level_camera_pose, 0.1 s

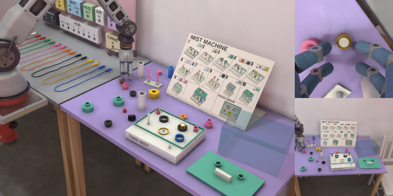R -84 835 1542, -1 100 -1, -13 1 99, 33, tips 18 -25 147, 18 25 147, -18 26 146, -18 -25 146. Base. Camera 1634, 1 53 85, 100 -3 0
R479709636499600499487501599033t500500500i500500500m500500500r500500500 B500500500

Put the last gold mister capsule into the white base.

R479712636500600499487501599019t500508500i500491500m500492500r500508500
